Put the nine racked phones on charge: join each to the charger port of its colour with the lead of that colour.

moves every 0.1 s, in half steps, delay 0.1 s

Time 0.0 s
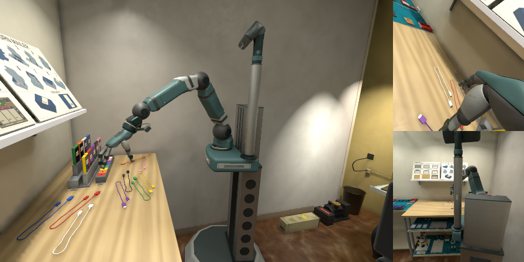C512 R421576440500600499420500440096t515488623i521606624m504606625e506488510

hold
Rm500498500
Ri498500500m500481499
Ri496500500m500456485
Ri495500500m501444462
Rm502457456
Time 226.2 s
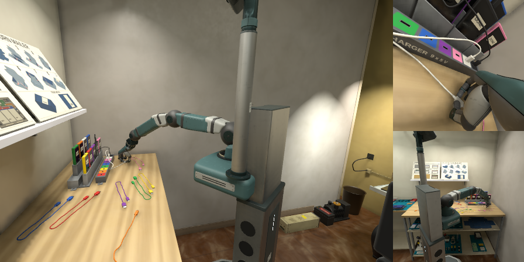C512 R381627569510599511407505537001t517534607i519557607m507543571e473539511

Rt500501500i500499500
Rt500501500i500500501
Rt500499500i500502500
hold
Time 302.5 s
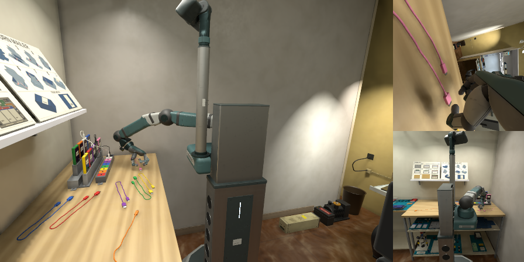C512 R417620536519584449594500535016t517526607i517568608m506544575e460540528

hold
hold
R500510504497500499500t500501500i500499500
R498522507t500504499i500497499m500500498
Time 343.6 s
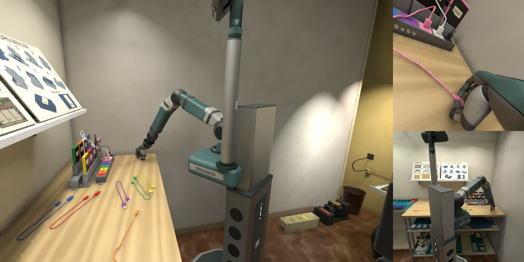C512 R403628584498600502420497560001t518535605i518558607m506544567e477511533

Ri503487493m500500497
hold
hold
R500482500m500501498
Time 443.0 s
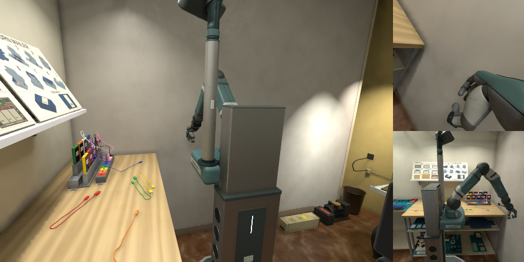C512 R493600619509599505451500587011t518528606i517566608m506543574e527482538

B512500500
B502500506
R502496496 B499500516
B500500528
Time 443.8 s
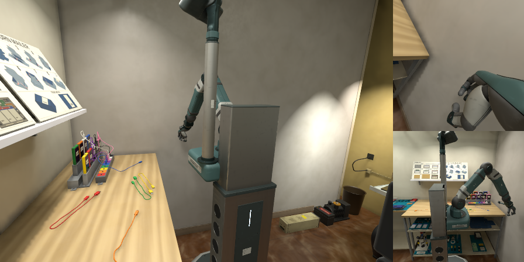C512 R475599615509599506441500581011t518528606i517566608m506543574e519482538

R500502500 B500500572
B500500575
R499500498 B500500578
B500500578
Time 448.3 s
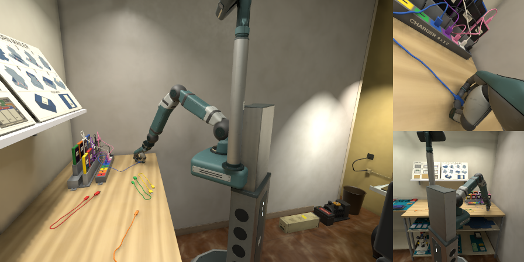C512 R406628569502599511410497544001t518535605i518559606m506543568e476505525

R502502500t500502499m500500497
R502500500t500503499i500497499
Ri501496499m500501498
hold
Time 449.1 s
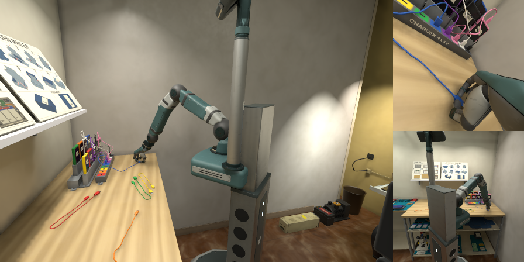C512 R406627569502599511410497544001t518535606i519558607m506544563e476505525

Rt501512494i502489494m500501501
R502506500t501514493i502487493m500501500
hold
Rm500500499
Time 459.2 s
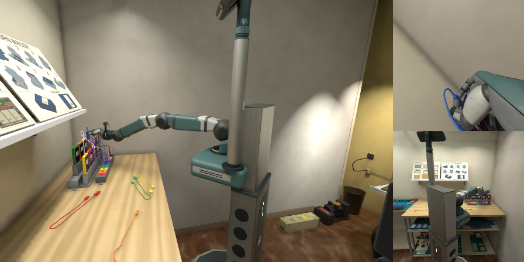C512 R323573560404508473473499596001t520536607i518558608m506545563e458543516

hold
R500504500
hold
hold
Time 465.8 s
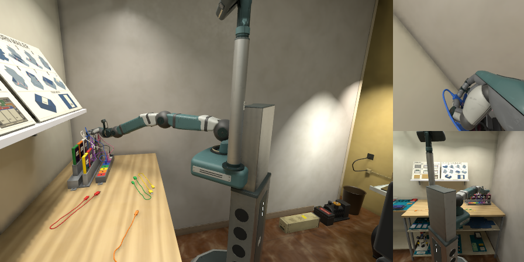C512 R322574560406519473473502596001t520536607i519558608m506545563e458541516

hold
hold
R498514498
hold
hold
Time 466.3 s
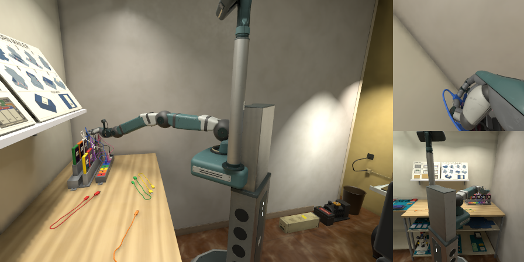C512 R322574560406519473473502596000t520536607i519558608m506545563e458541516

R500518498t500518489
R502520498t500519488i503482488
hold
R502516498
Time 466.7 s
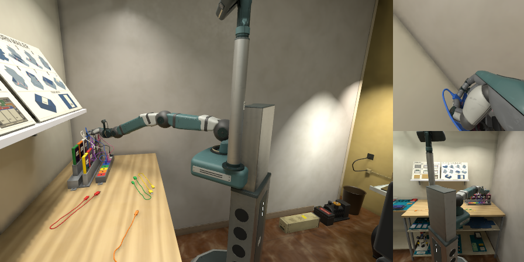C512 R322575560406519473473502596000t519536606i519558609m506545563e458541516

hold
R500514502
R498516502
R498514500
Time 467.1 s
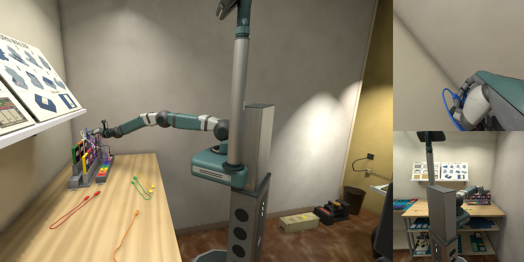C512 R322575560406519473473502596000t519536606i519558609m506545563e458540516

hold
R500514500
hold
hold
hold
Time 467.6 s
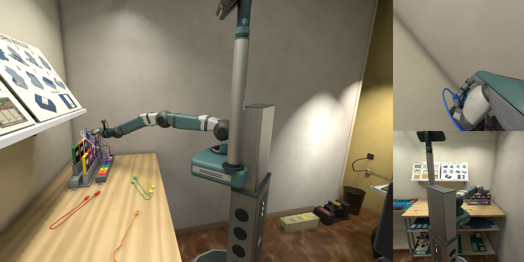C512 R322575560406519473473502596000t519536606i519558609m506545563e458541516

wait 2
R500518500t501521486i504479485
R500520498
R500524498t501522485
R498526498
hold
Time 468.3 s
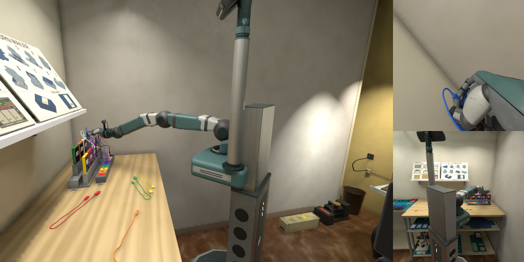C512 R322575560406519473473502596000t520536606i519558609m506545563e458541516

hold
R498522498
hold
hold
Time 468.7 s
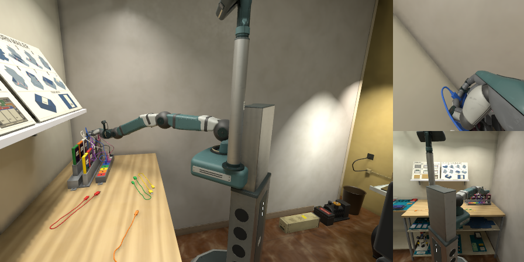C512 R322576560406519473473502596000t521536607i519558609m506545563e458542516

hold
hold
hold
hold
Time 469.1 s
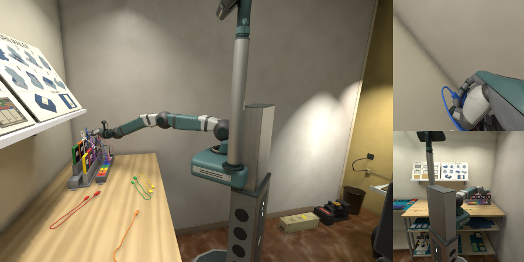C512 R322576560406519473473502596000t521536607i519559609m506545563e458542516

hold
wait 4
R500518498
hold
hold
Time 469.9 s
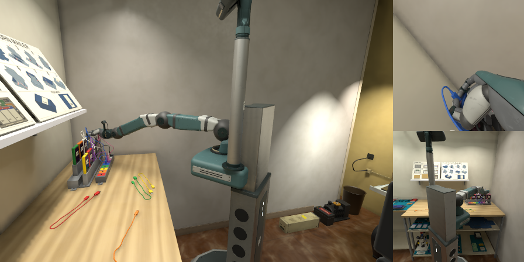C512 R322576560406519473473502596000t521536607i519559609m506545563e458542516

hold
hold
hold
hold
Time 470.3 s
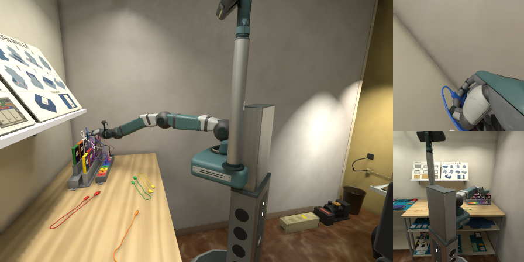C512 R322576560406519473473502596000t521536607i519559609m506545563e458542516

hold
hold
hold
R500516498
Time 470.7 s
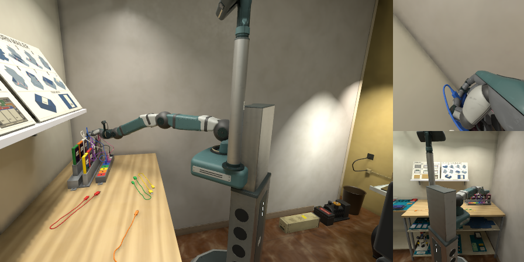C512 R322576560406519473473502596000t521538606i519558608m506545563e458542516

R500512498t500519487
R498502498
R498498498t500517489i504481487
Rt499509494i502489493m500499504
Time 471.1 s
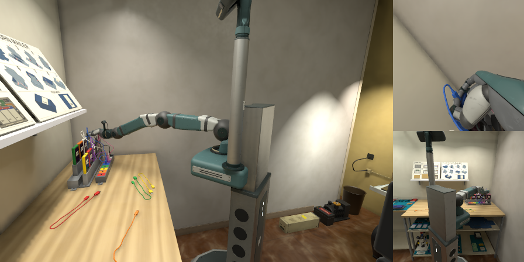C512 R322576560406520473473503596000t521538606i519558608m506545563e458541516

R500498496t497498500i500499498m500498508
Rt497493502i499504499m500499507
R500500498t497493502i499505500m500500508
Rt498494501i499505500
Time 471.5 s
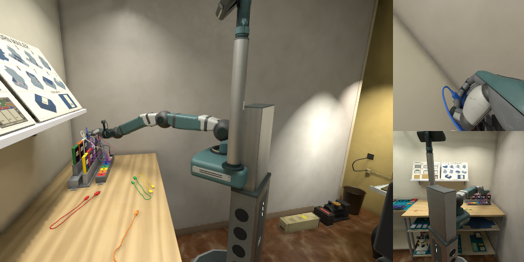C512 R322575560406519473473503596001t519535606i518559608m506543569e458541515

Ri500502500m500501505
Rt499498499m500501505
R500496500i500499500
R498486500
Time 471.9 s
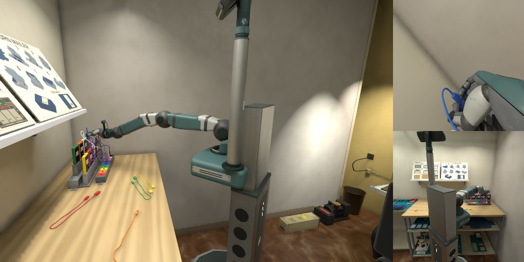C512 R322576560406519473473503596009t517529607i518564608m506544576e458541515

R498476500t500501499
R498470500m499500500
R498476500t501502500m499500499
Rm500500498
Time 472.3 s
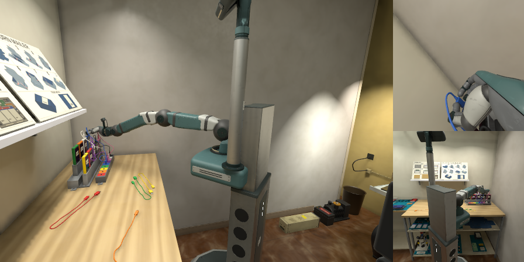C512 R322570560406519473473503596008t517530606i518563608m506544578e458538515

R500500498
R500502498t500504500i500495500m500500497
Rt500504500
Rt500504500i501495500
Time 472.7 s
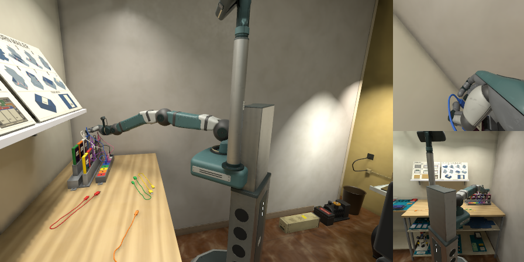C512 R322570560406519473473503596005t517532606i518561608m506544575e458538515

Ri501495500
Rt500502500i501495500
Rt500502500i500495500
Rt500497500i500495500
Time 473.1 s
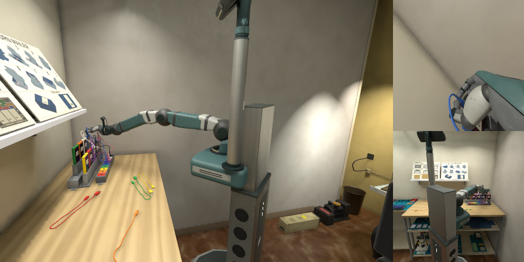C512 R322570560406519473473503596000t517536607i519555608m506544574e458538515

Ri500495499
Ri501495499
Ri500497499
Rt501508497i501494496m500500499
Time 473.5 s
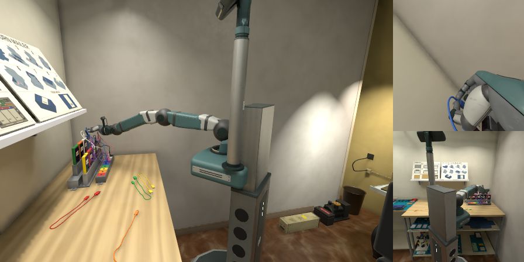C512 R322570560406519473473503596000t517532607i519551608m506544574e458538515

Rt502516492i503488491m500500497
Rt503521488i504484487
R502504502t502517491i503486490m500500497
R502504500t501513494i502489493m500500497
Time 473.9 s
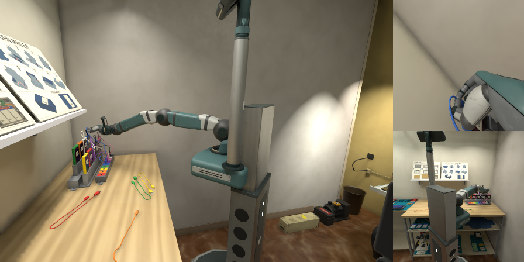C512 R322570560406519473473503596000t519538604i520547605m506544571e458538515

R500510500t501515492i503487491m500500497
R498516500t502517490i504485489m500500497
R498522500t502518489i504484488m500500497
R498528500i504484487m500500497
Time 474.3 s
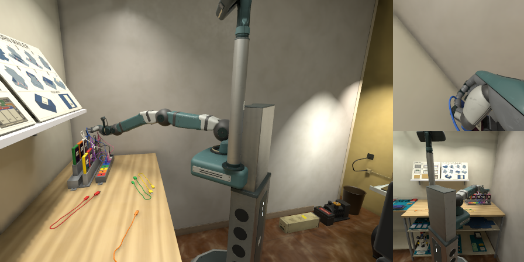C512 R322570560406519473473502596000t518539605i520548606m506544568e458538515

R496532500m500500497
R496538500m500500497
R496540498m500501498
hold
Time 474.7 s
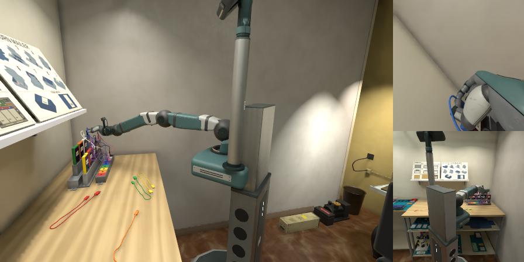C512 R322570560405518473473501596000t518539605i520547606m506544564e458540515

R494536496m500501499
hold
hold
R498520498
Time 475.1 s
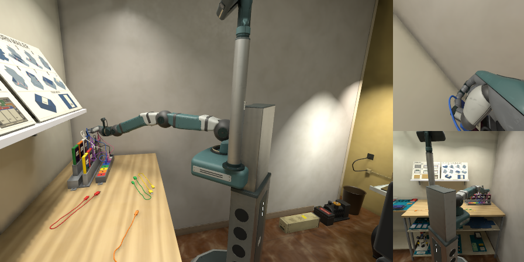C512 R322571560406519473473501596000t518539605i520547606m506545563e458541515

R498510498
R498500498
R500494498
R500494498t502513493i502491492m500500502
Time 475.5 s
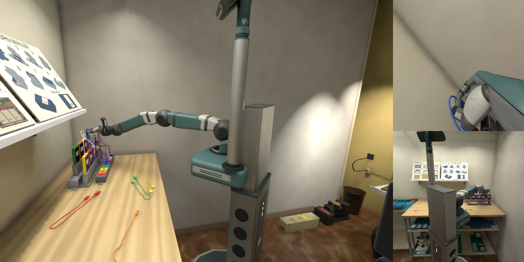C512 R322571560406520473473502596000t518539605i520547606m506545563e458539515

R500494500t501502499i500504499m500499504
Rt500494502i498513501m500499509
Rt501491503i498515502m500499506
Rt501490503i498513502m500500503
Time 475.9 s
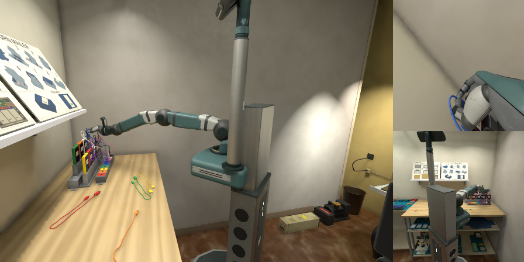C512 R322570559406519473473503596000t517539605i520552606m506544567e458538515

Rt501493501i499505501m500500502
Rm500500502
R504500502t500494499i499502500m500500504
R520492511500502500500t500494499m500500502
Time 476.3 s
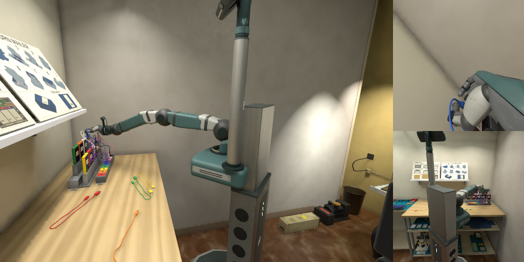C512 R322570559406519473473503596009t518529607i518563608m506544571e458538515

R539480519500504500500i500502500m500500502
R557472524500506500500
R565474526500506500500
R577480531500508500500t500501500
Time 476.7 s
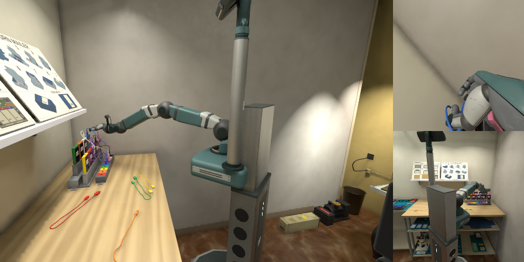C512 R329567563405519475475503597015t518524606i518566608m506544574e462525516

R591486533500510500500t500503500
R599488531500510500500t500504500
R603490530500510498500
R603492522500510498500
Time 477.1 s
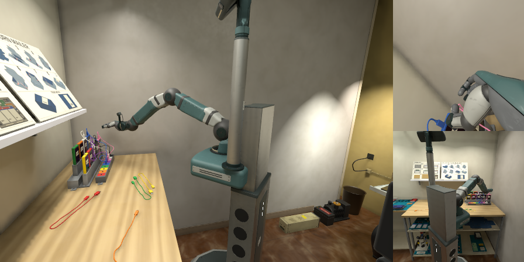C512 R348563570403519482482502598013t518526606i518566608m506544574e470508518

R600494509502508496500t499498500i499503500
R583498481508502492500
R562504450514494486500
R535510421521488483500
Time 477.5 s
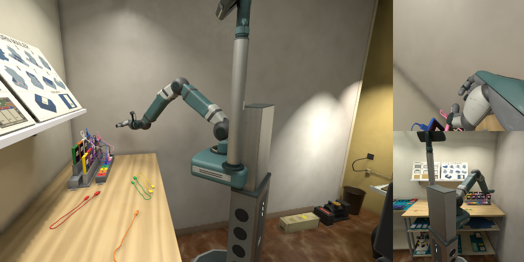C512 R369562572403522487487500599014t517526606i517568608m506544574e480494517

R511512402523482479500
R500516394525478477500
R498516390527476479500
R502516390527474479500
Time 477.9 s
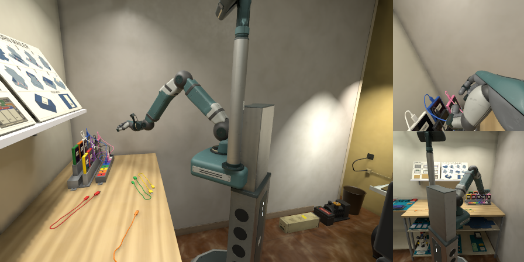C512 R374566550411541480472485595016t517525606i517569608m506544574e484486508

R504516390527474479500
R508516390529474481500
R512516390529472481500
R516516390529472483500
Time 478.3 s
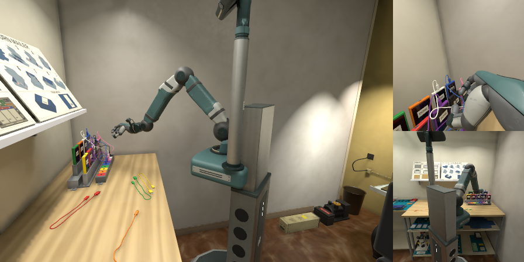C512 R377570527423558475452471583016t517525606i517569608m506544574e486482500

R520516391531470483500
R524518391531470483500
R528518393531468485500
R530520393532468487500
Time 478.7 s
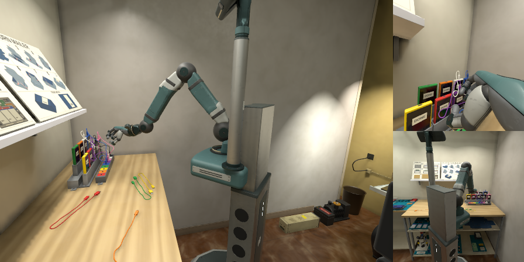C512 R381573507435571474434463565016t517525606i517569608m506544574e489479494

R532518393534466487500
R532520393534464487500
R534520393534462487500
R534522393536460489500
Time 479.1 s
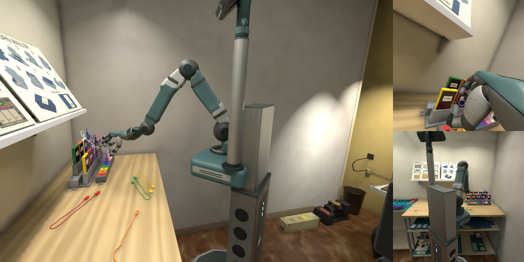C512 R389578486448583480417457535016t517525606i517569608m506544574e491476487

R536522393536460491500
R536522395536458493500
R536522397536458493500
R535522399536458495500
